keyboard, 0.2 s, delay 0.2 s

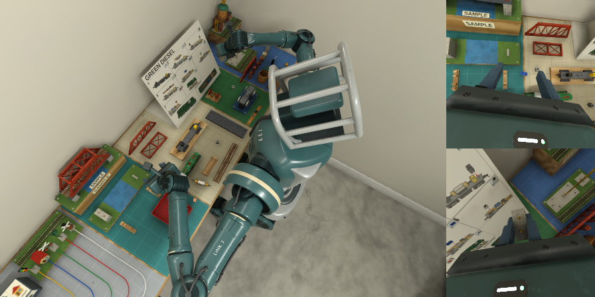R 82 878 915, -28 83 49, 87 1 49, 23. L -168 908 304, -49 76 42, 66 1 76, 70. Base. Camera 1057, 10 90 42, 99 -11 0

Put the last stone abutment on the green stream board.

R> x7 B -5 35 -0.7
